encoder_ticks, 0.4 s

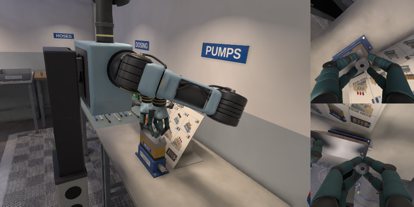R joints 71 37 -94 140 -112 92 -2, 254 -77 1011, 0 0 -100, 26 -97 0, 0, tips 19 -7 131, 19 9 131, -19 9 131, -19 -8 131. L joints 62 35 -91 133 -118 93 152, 271 65 979, 0 0 -100, 58 82 0, 21, tips 18 19 131, 19 -18 131, -19 -18 131, -19 19 131. Torso joints 805. Base. Camera -144 -723 1410, 48 82 -32, 87 -49 5
2853,2470,984,3638,776,3097,2022,0,19,-7,131,19,9,131,-19,9,131,-19,-8,131,2754,2446,1011,3559,700,3106,3779,21,18,19,131,19,-18,131,-19,-18,131,-19,19,131,805,0,0,2048

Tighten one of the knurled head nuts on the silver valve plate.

2857,2455,971,3583,776,3072,1988,0,19,-2,128,19,0,127,-19,1,127,-19,1,127,2754,2446,1011,3557,699,3105,3778,21,18,19,131,19,-18,131,-19,-18,131,-19,18,132,805,0,0,2048
